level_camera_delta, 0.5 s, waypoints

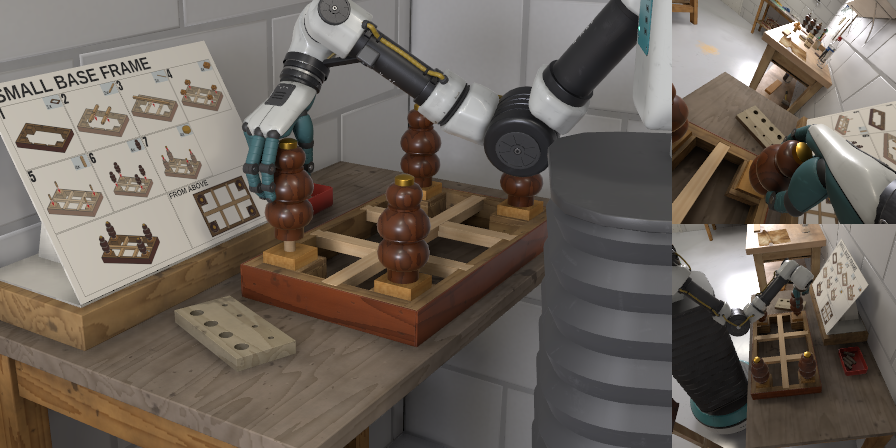R -72 406 1290, 4 100 -3, -65 0 -76, 59, tips 15 11 124, 24 86 126, 6 83 125, -11 43 56, -22 42 51. Base. Camera 566, 0 34 94, 100 1 0

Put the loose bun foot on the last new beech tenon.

R500512500500500500485t501518498i499490500m500492499r500500500l500500500 B500500500
